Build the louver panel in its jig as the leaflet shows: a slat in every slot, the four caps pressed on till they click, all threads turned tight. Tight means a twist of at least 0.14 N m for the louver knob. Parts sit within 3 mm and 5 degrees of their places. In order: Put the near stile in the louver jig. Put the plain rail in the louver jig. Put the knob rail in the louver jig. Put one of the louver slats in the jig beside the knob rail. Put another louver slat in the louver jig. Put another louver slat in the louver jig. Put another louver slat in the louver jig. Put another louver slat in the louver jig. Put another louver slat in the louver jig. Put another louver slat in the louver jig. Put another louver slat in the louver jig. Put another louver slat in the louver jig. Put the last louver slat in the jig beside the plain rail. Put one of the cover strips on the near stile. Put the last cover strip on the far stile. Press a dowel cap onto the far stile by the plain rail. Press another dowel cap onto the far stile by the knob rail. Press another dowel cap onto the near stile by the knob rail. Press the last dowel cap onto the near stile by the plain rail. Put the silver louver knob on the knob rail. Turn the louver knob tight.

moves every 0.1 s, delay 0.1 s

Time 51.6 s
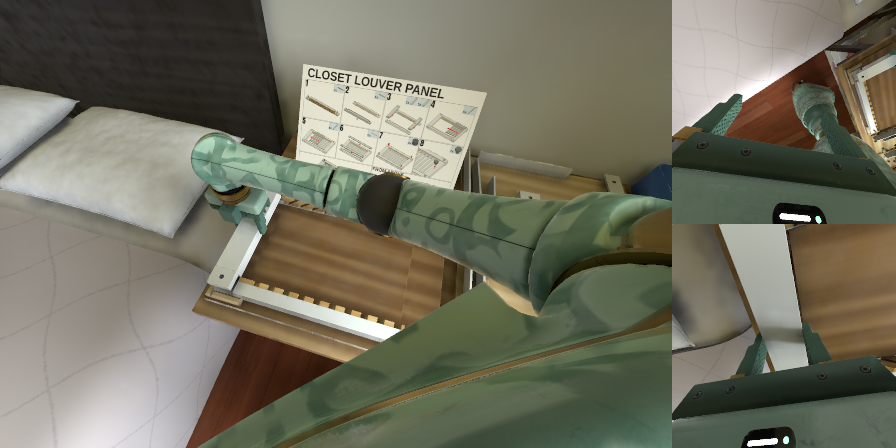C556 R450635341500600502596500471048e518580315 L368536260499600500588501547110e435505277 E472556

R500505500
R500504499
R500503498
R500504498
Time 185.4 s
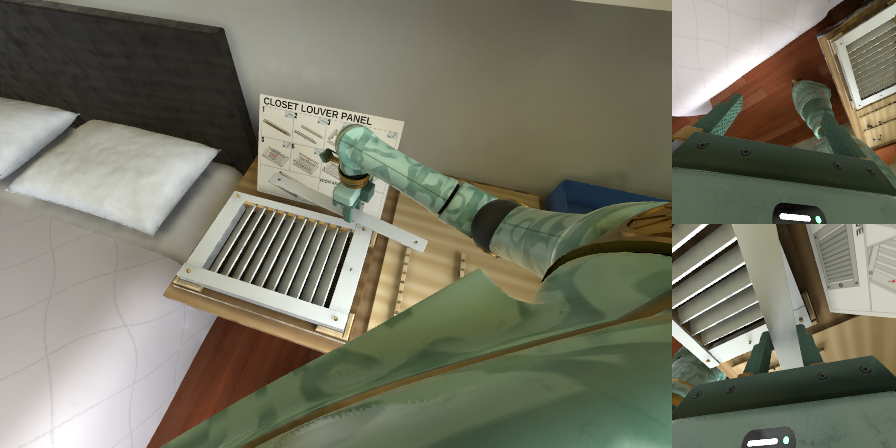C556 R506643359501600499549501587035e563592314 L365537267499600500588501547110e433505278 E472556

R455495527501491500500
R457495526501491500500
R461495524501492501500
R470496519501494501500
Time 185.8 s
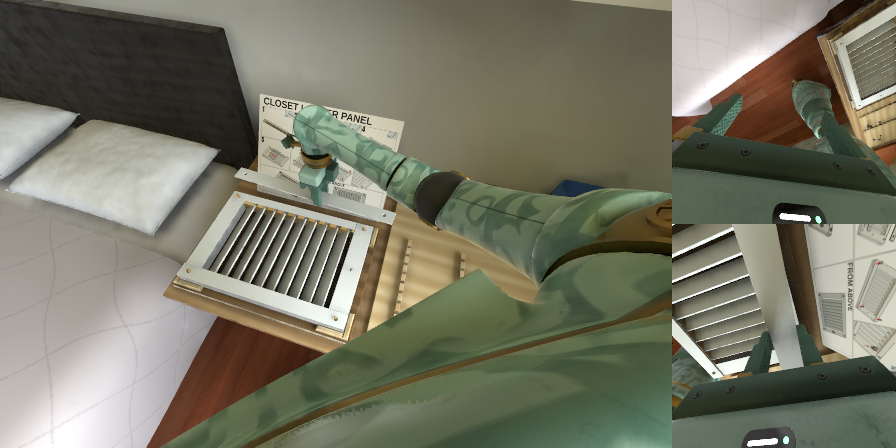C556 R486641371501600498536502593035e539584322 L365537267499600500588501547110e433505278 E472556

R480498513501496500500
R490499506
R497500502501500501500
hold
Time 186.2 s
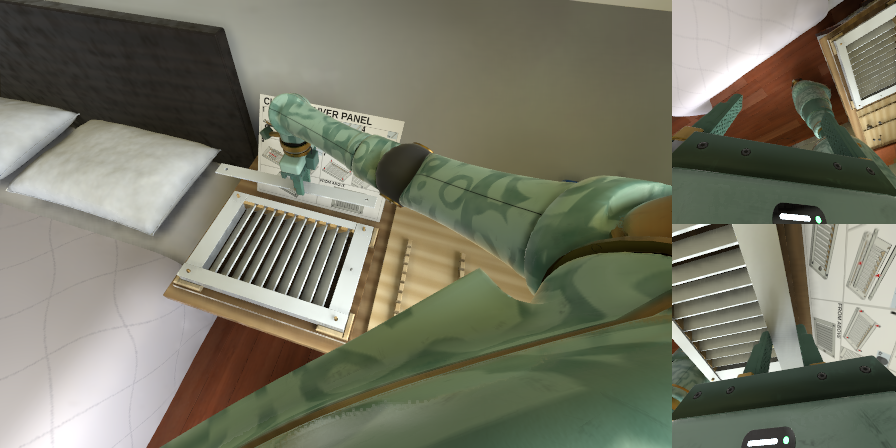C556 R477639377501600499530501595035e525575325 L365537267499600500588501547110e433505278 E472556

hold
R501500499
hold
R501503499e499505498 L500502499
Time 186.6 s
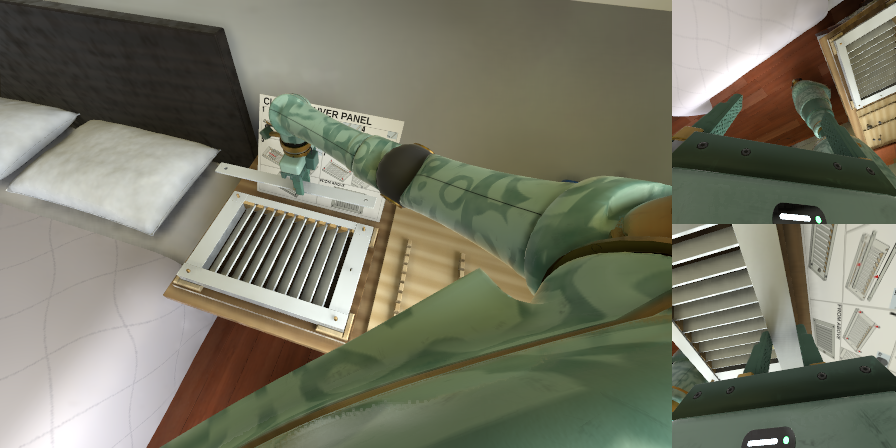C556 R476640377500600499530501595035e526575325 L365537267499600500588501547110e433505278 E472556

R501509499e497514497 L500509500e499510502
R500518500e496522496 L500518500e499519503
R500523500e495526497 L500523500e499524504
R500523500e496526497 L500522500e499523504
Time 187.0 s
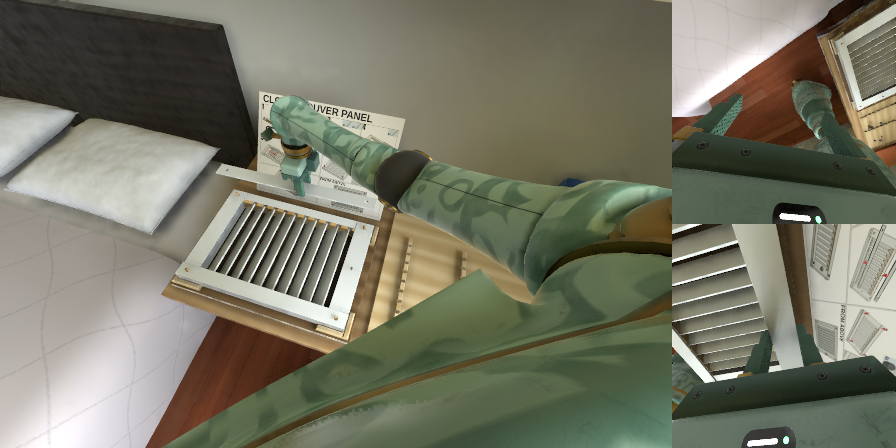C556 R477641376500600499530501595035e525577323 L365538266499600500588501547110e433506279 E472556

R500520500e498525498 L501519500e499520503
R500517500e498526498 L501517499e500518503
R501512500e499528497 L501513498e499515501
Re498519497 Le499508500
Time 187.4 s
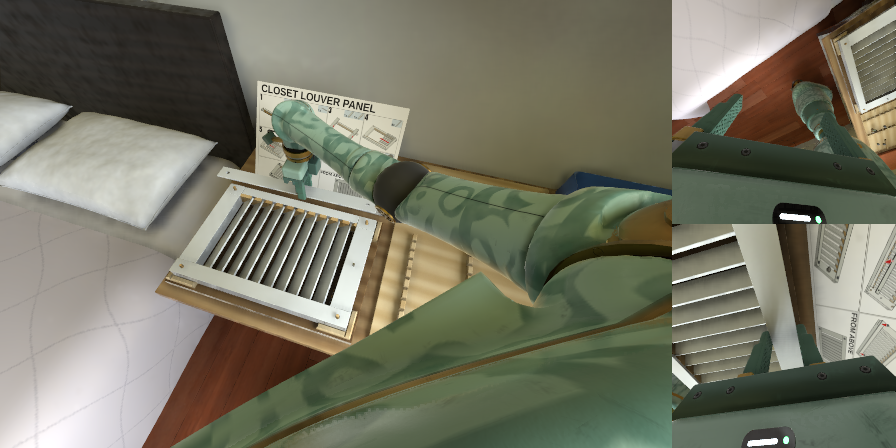C556 R478642375500600499530501595035e525580320 L366538265499600500588501547110e433506279 E472556

hold
hold
hold
hold
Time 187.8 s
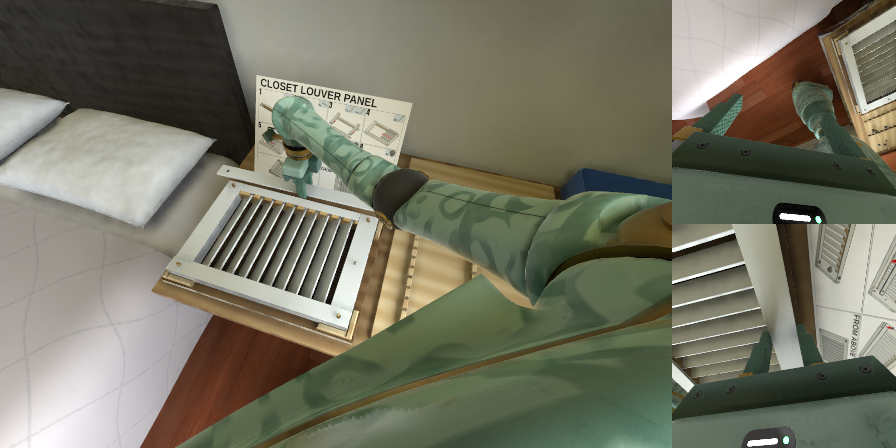C556 R478640374500600499530501595035e524581319 L366536264499600500588501547110e433505278 E472556

R502507500
R504514501500501500500
R505517501
R504515501501501500500
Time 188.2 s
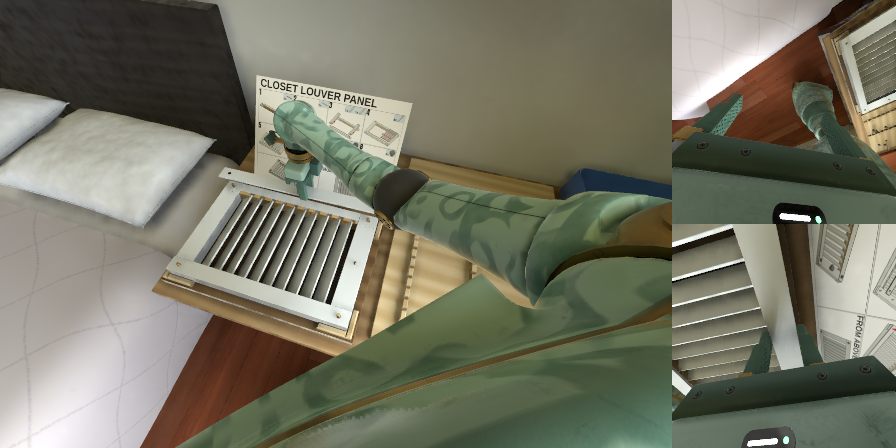C556 R479643374501600499531501595035e525581319 L366537264499600500588501547110e433505278 E472556

R503509500
hold
hold
hold
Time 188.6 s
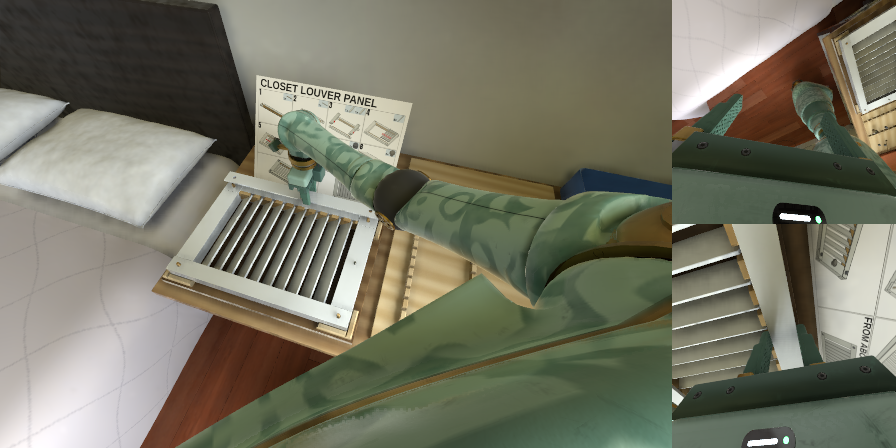C556 R480647374501600500531500595035e525582319 L366537264499600500588501547110e433505278 E472556

R498501495
R496503491500500501500
R497503491
R498502495
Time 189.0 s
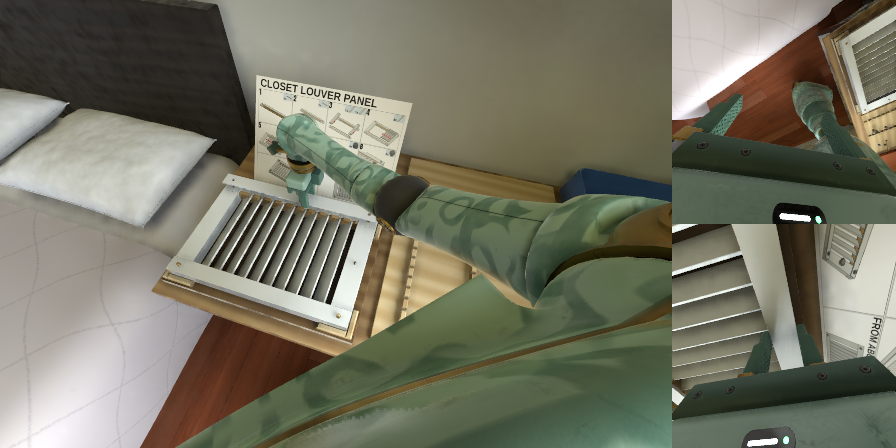C556 R479648372500600500531500595035e525583317 L366537264499600500588501547110e434505278 E472556

R499503498
R500503499
R500503499
R501503500
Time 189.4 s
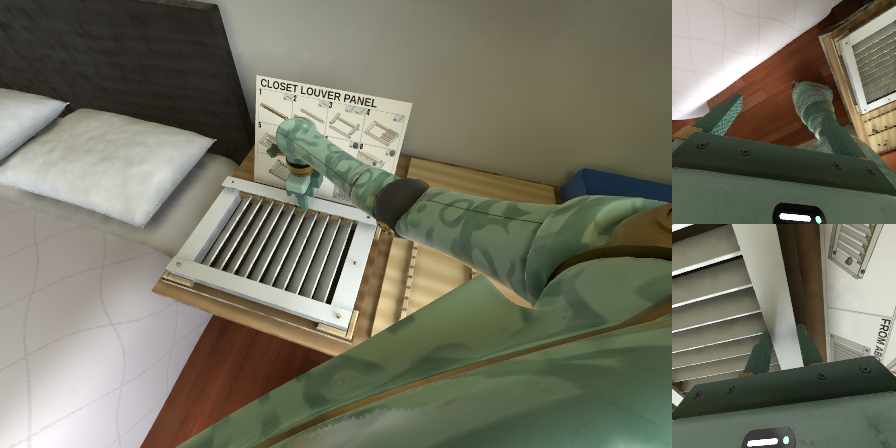C556 R479649371500600499531501595035e525584316 L366537264499600500588501547110e434505278 E472556

R501502501
R501501501
R500501499
R500502497
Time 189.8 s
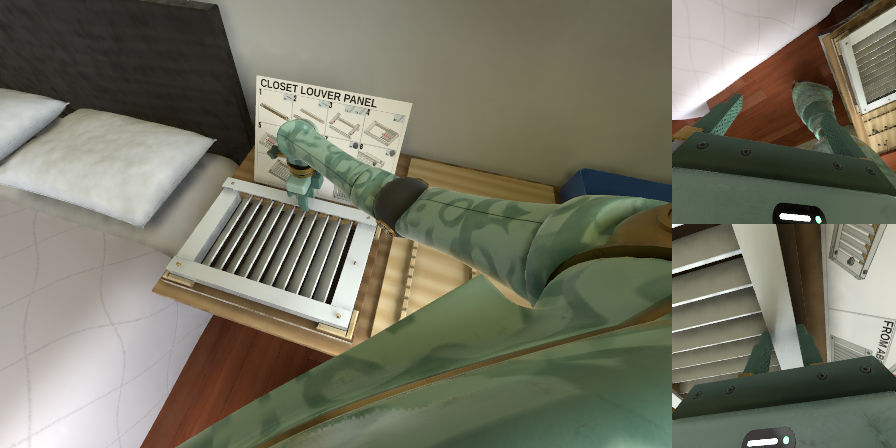C556 R479650372500600499531501595035e525584317 L366537264499600500588501547110e433505278 E472556

R500502498
R500502500
R500503501
R500503500500500500513
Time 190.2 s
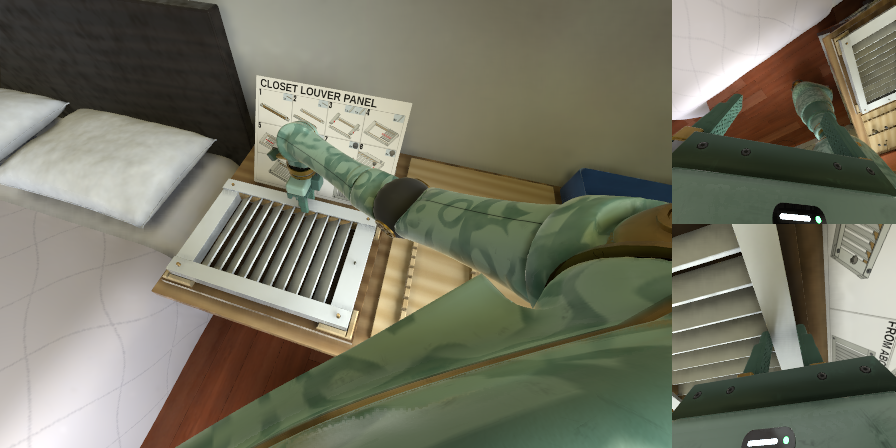C556 R479652371500600499531501595035e525584317 L366537264499600500588501547110e433505278 E472556

hold
hold
hold
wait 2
R501491500
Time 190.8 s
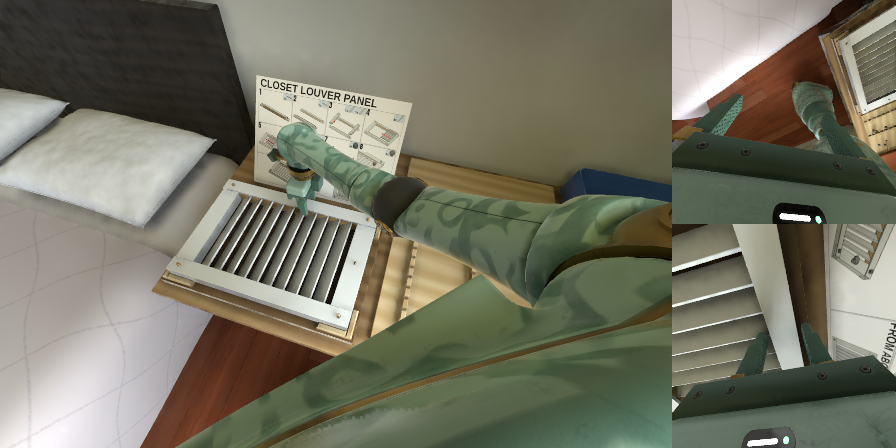C556 R479652371500600499531500595048e524583317 L366537264499600500588501547110e433505278 E472556

R502482500500501500500
R511475498500504500500
R523474495500508500478
R539483493500513500500
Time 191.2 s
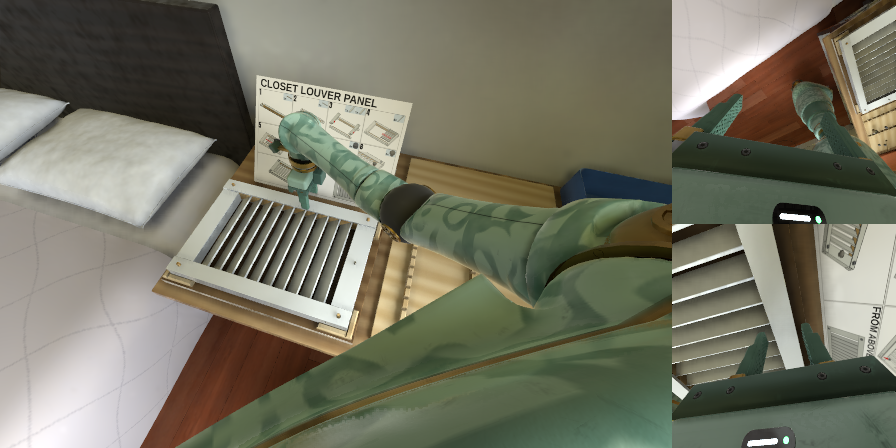C556 R482644371500600500535500594048e528586316 L366537264499600500588501547110e434505278 E472556

R550494492499517500500
R555500492499519499500
R556502493500519499500
R556502494500519499500
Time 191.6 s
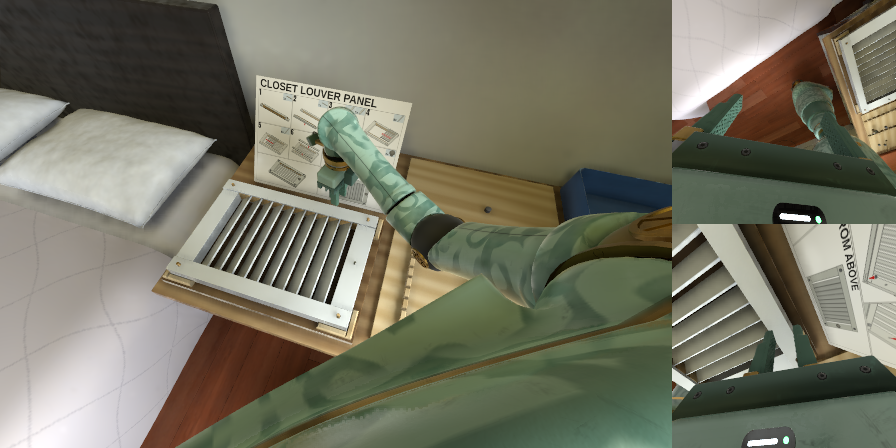C556 R503641368499600500557500582026e541596309 L366537264499600500588501547110e433505278 E472556

R556501495499520500500e533511486
R556501497499520500500
R556501498500519499500
R555501499500519499500
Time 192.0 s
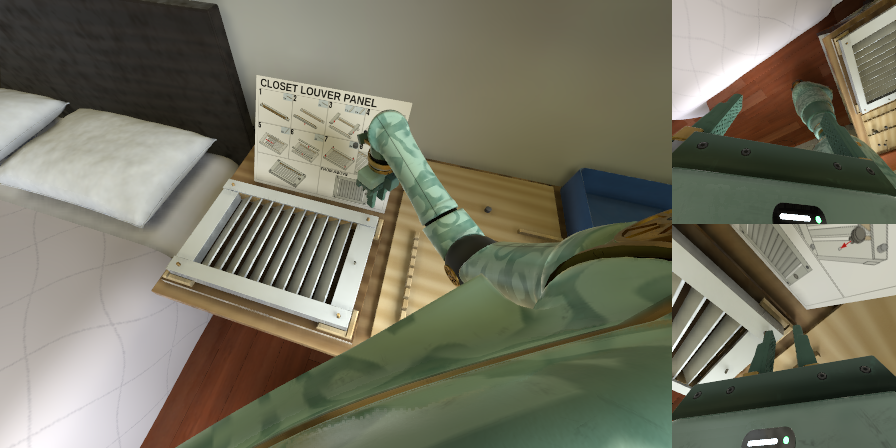C556 R527642366499600500578501562026e555601302 L366536264499600500588501547110e433505278 E472556

R555501499500519499500
R555501500500519500500
R555501502500519500500
R555500503500519499500
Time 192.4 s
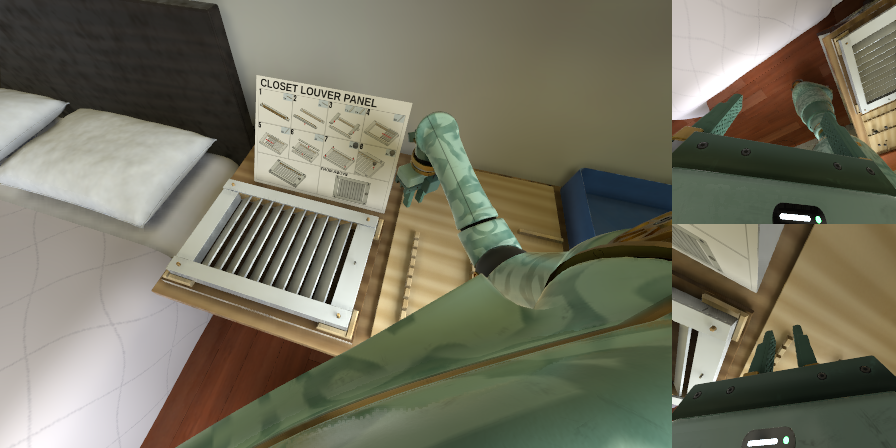C556 R551643367499600500593501537026e567602297 L366536264499600500588501547110e433505278 E472556

R554500504500519499500
R554501505500519500500
R554500506500519500500
R554500507500518500500
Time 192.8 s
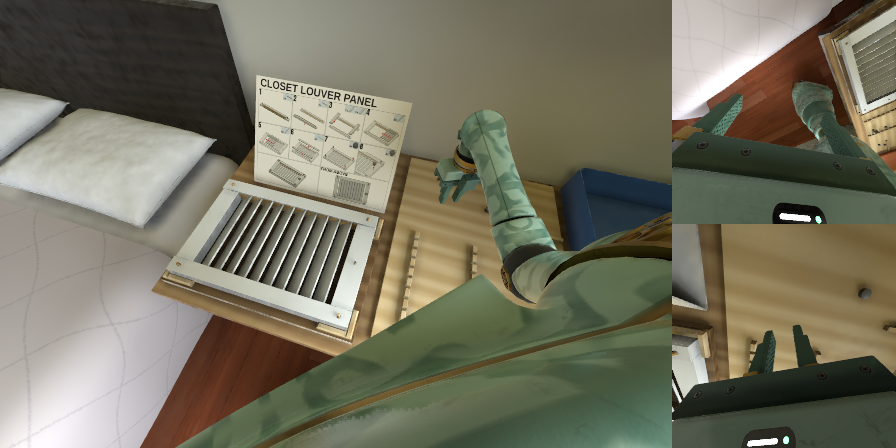C556 R574643369499600500600501509026e577600297 L366536264499600500588501547110e433505278 E472556

R553501508500518500500
R552502510500519499500
R550505510500518499500
R541515509501514500500
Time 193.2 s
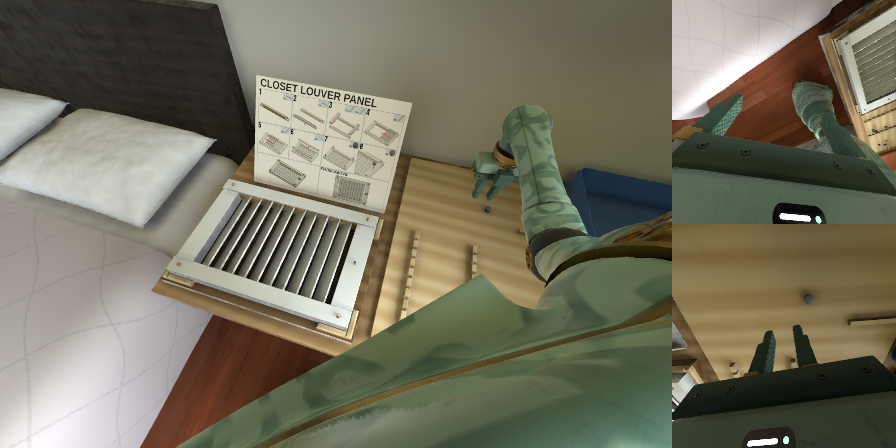C556 R597644373498600499598501481026e585594301 L366536264499600500588501547110e433505278 E472556

R530524507501510500500
R517526503501506499500
R506521501
R500512500
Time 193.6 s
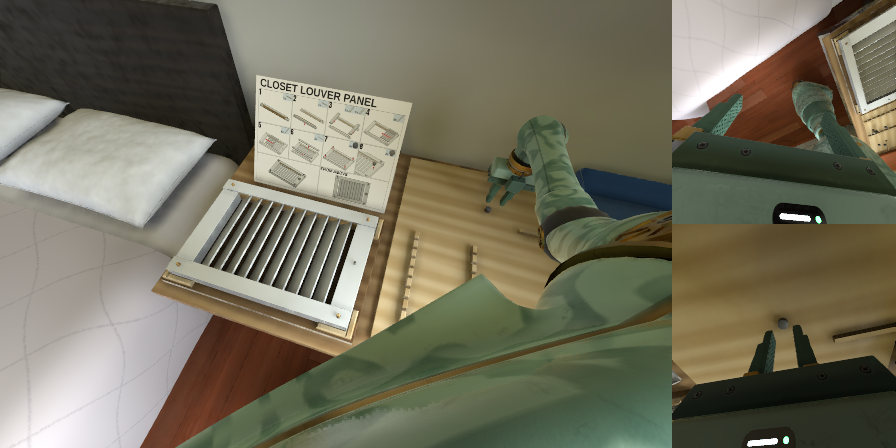C556 R608654375498600499595502467026e588588306 L366536264499600500588501547110e433505278 E472556

hold
hold
hold
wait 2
R499500500
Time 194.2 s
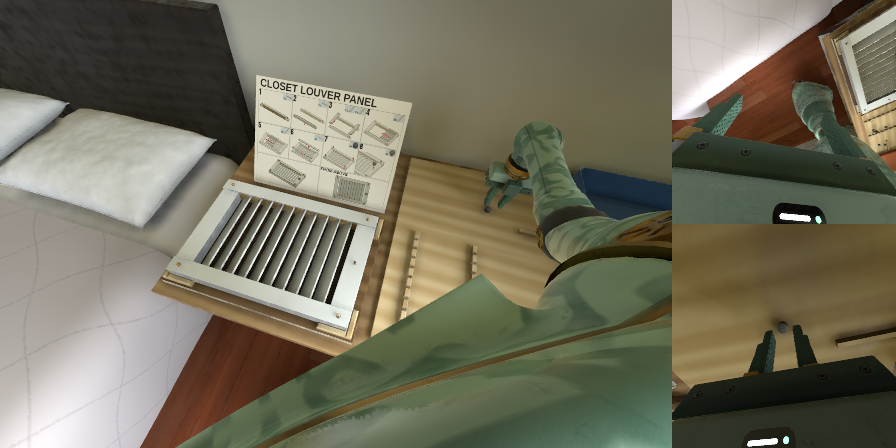C556 R608656375498600500595501468026e588588306 L366536264499600500588501547110e433505278 E472556

hold
hold
hold
R500504500
R499508500500499501500
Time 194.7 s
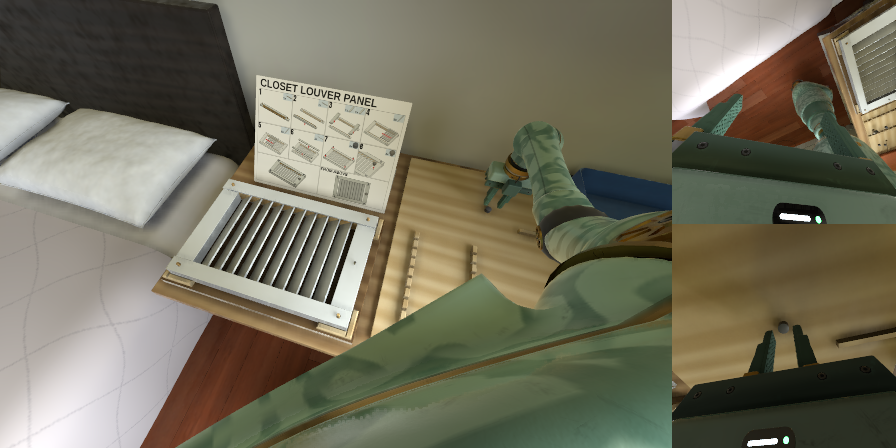C556 R608656375498600500595501468026e588588307 L366536264499600500588501547110e433505278 E472556

R499511500
R500512500
R500511500
R500508500
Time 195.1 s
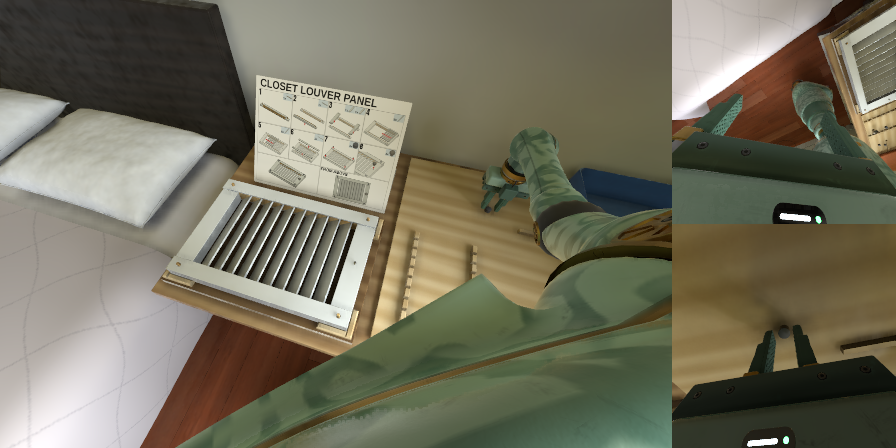C556 R607661375498600500595502469026e587587309 L366536264499600500588501547110e433505278 E472556

R500504499
hold
hold
hold
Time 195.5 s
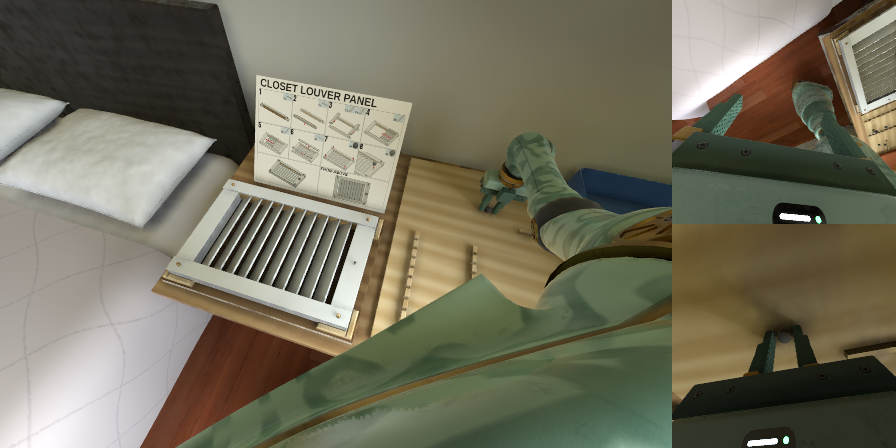C556 R607663375498600500595502469026e586586309 L366536264499600500588501547110e433505278 E472556

R500500500500500500474
hold
hold
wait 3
R500492500
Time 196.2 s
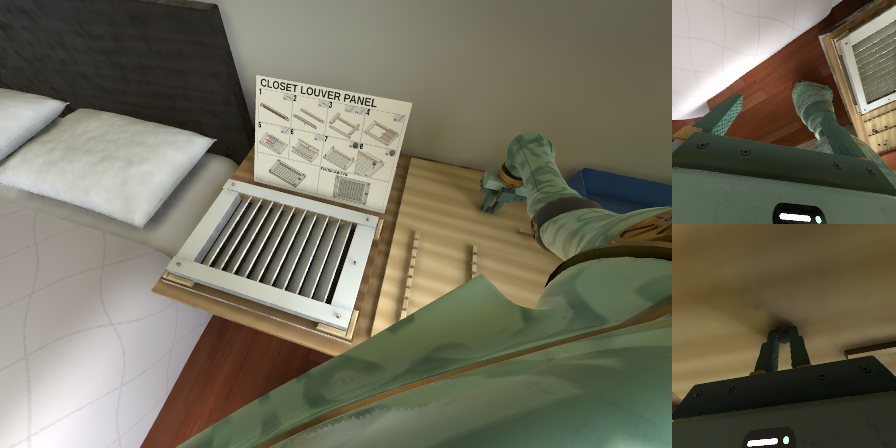C556 R607663375498600500595502469016e586586310 L366536264499600500588501547110e433505278 E472556

R500483500
R500473499
R497466498
R484466495499501500500
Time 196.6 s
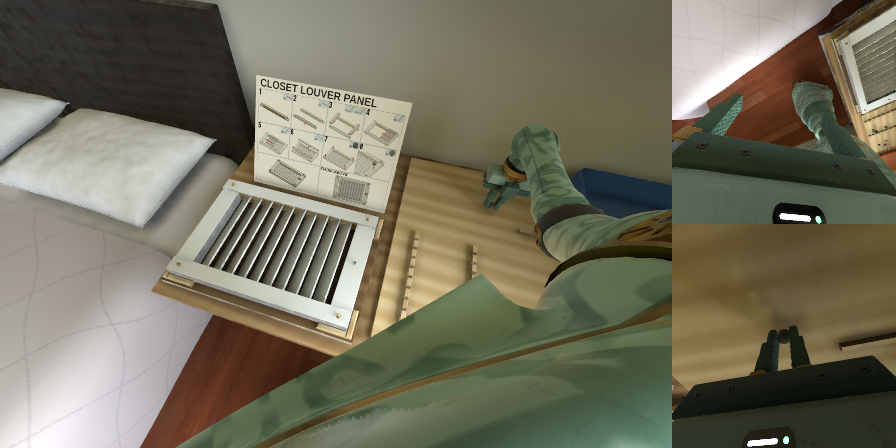C556 R607656375498600500595502469016e588588307 L366536264499600500588501547110e433505278 E472556

R470472491499502500500
R459484488499503500500
R452495487499504500500
R450499486499504500500
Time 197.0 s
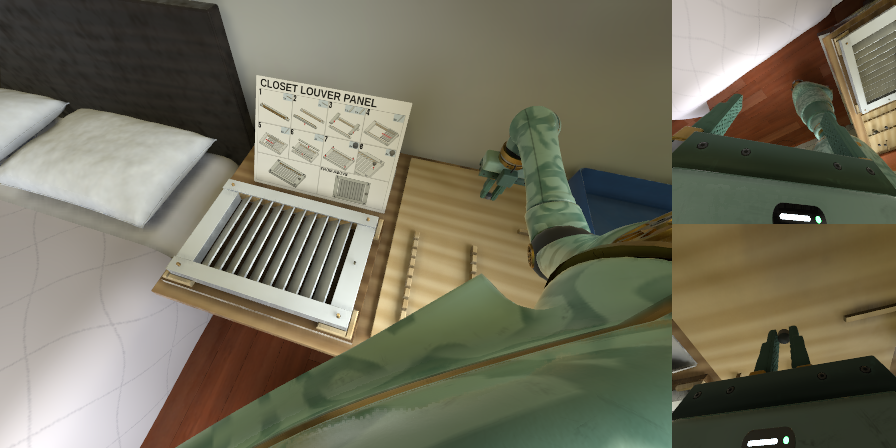C556 R596645372499600500594501467016e584594300 L366536264499600500588501547110e433505278 E472556

R449500486499503501500
R449500486499503501500
R449500486500504500500
R451500486500504500500
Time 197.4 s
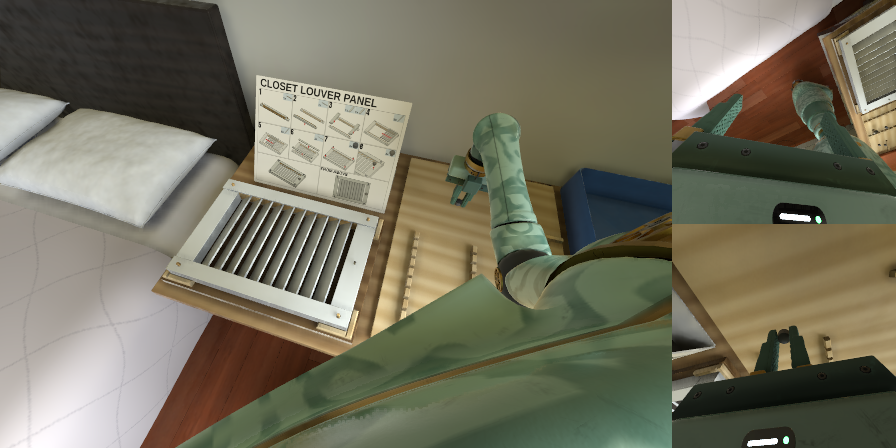C556 R575644366499600500592501462016e573602295 L366536264499600500588501547110e433505278 E472556

R456500487499503500500
R467500491499502500500
R478499494
R489499497
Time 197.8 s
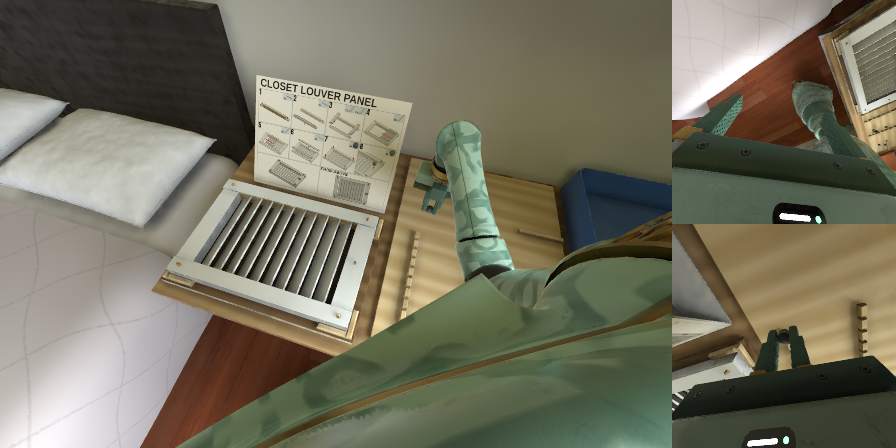C556 R557644361500600499590500457016e561606291 L366536264499600500588501547110e434505278 E472556

hold
hold
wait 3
R501500499
hold
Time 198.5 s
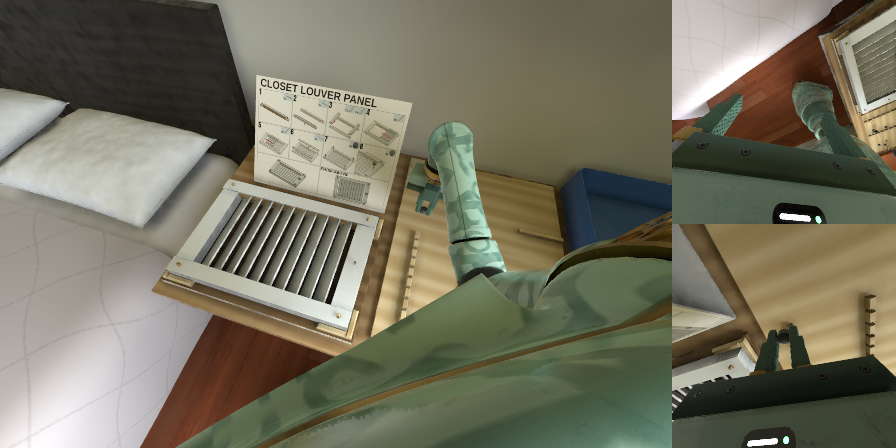C556 R554644360499600499590500457016e559607290 L366536264499600500588501547110e433505278 E472556

hold
hold
B501501501
B504503504
B508506507
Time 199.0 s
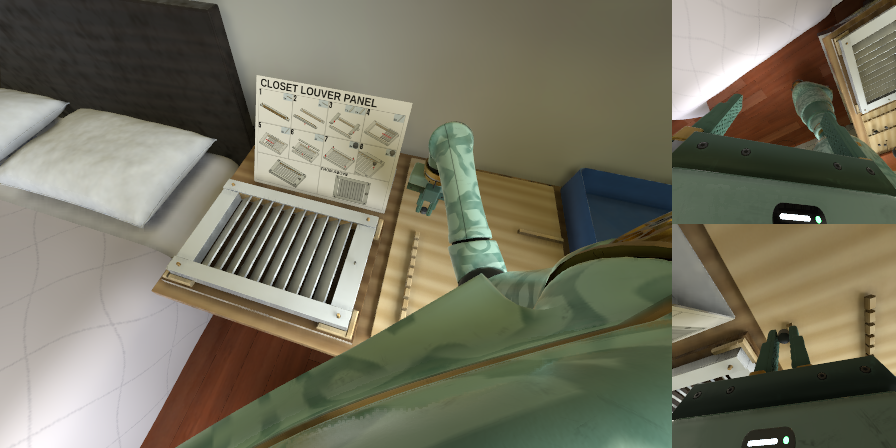C556 R554644360499600499590500457016e559607290 L366536264499600500588501547110e433505278 E472556

B512509511
B516513514
B519516517
B522518520
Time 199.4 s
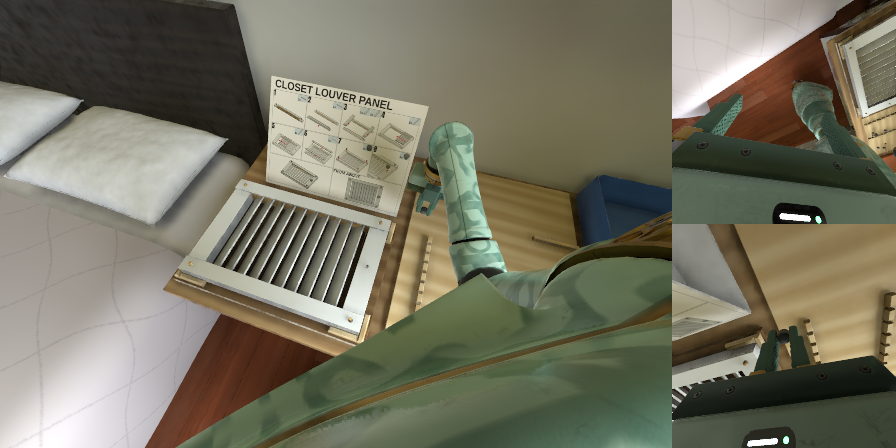C556 R554644360499600499590500457016e559607290 L366536264499600500588501547110e433505278 E472556

B525519523
B527521525
B527522525
B528523525
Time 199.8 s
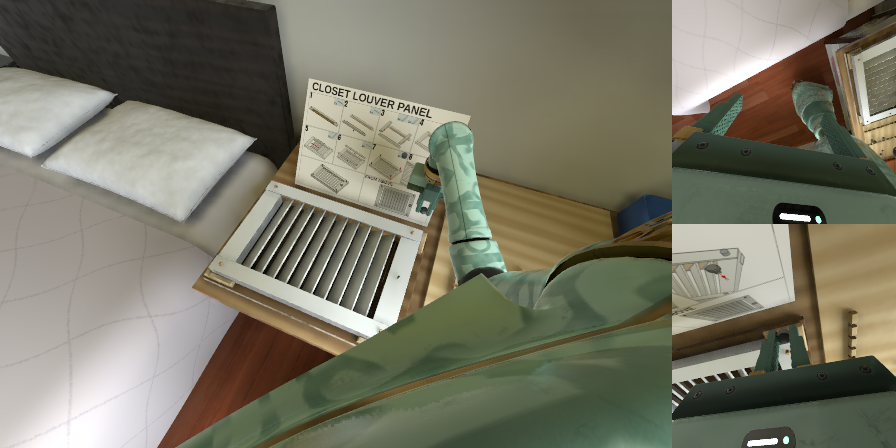C556 R554644360499600499590500457016e559607290 L366536264499600500588501547110e433505278 E472556

B528523525
B527522525
B525520523
B523518521
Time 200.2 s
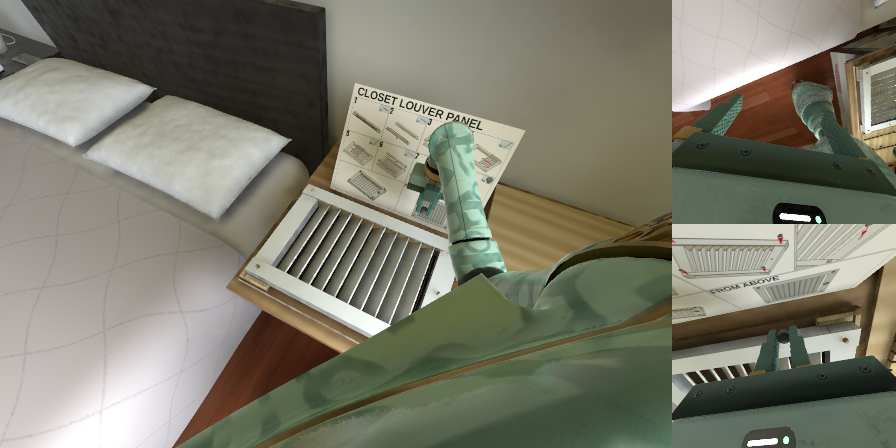C556 R554644360499600499590500457016e559607290 L366537264499600500588501547110e434505278 E472556

B520516519
B517514515
B513511512
B509507509
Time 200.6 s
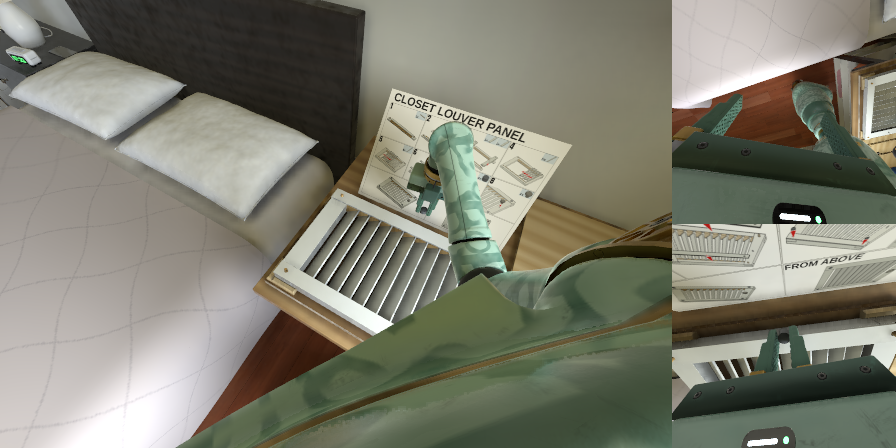C556 R554644360499600499590500457016e559607290 L366537264499600500588501547110e434505278 E472556

B505504505
hold
hold
hold
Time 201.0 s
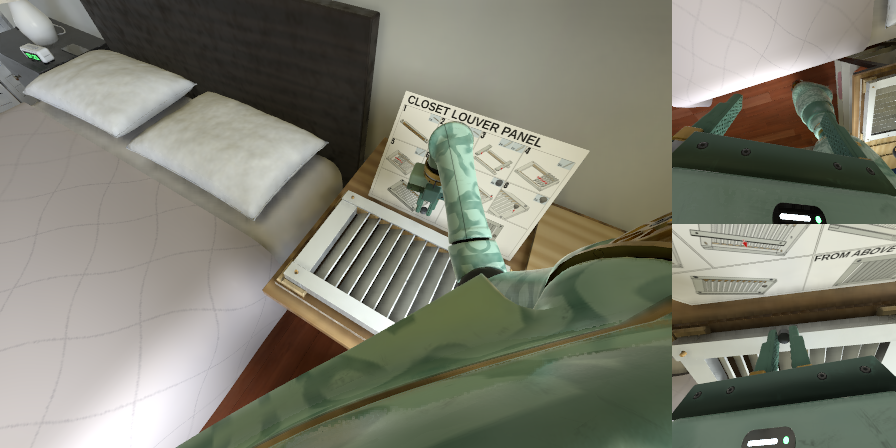C556 R554644360499600499590500457016e559607290 L366536264499600500588501547110e434505278 E472556

hold
hold
R493499503
R484499506500501500500
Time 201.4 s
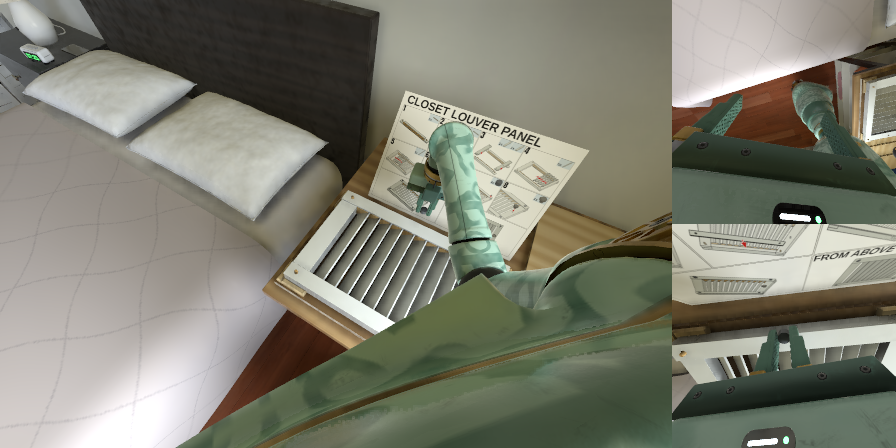C556 R554644360499600499590500457016e559607290 L366536264499600500588501547110e434505278 E472556

R473499510500503500500
R464498514501503500500
R457498517501503500500
R454497518500504500500
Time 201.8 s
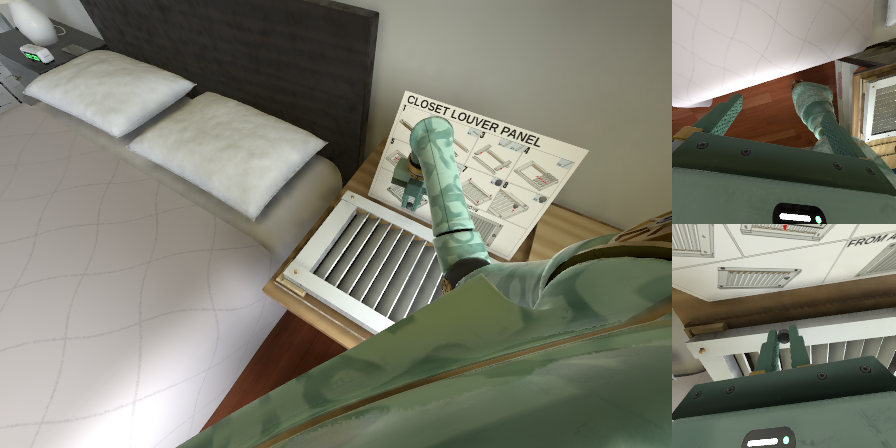C556 R543644364500600499589500455016e553605294 L366536264499600500588501547110e433505278 E472556

R453497518500504501500
R454498518501503501500
R456499517501503500500
R461501516501503500500
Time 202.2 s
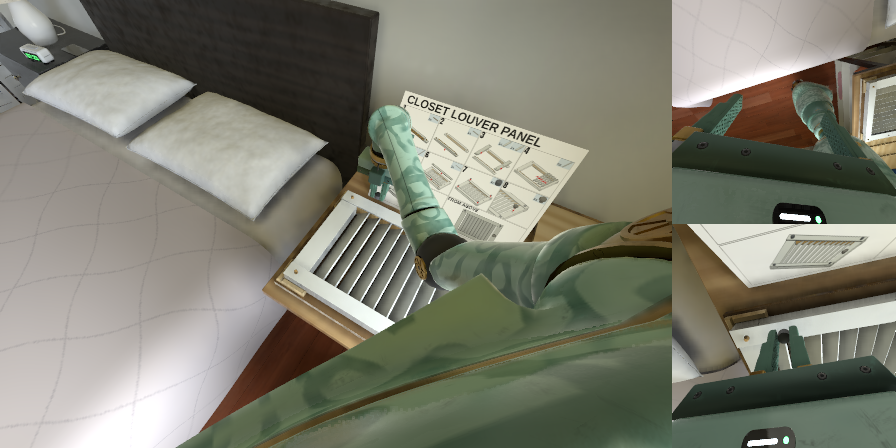C556 R523643372499600499586500450016e542600303 L366536264499600500588501547110e434505278 E472556

R473506511501502501500
R485510506501501501500
R494507502
hold
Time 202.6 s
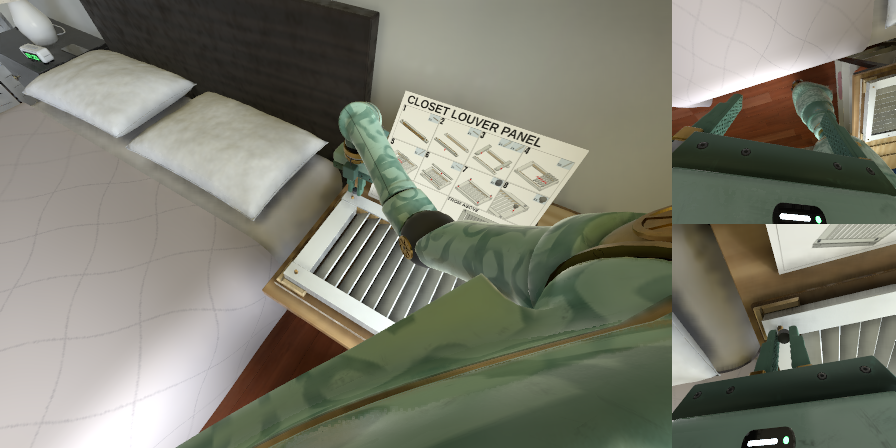C556 R510645377500600499585500447016e537594310 L366537264499600500588501547110e434505278 E472556

hold
R499503499
R498507499
R498508500500500501500
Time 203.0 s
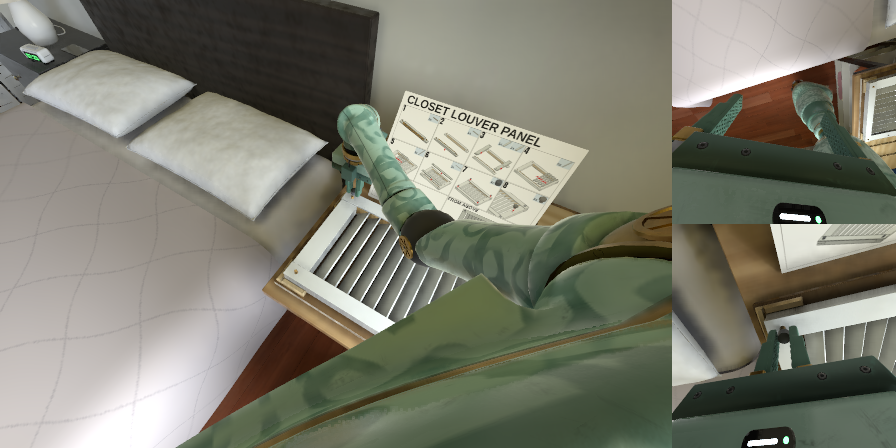C556 R510646377499600499585500447016e537595310 L366536264499600500588501547110e433505278 E472556

R499507500
R499506499
R500505499
R500504500
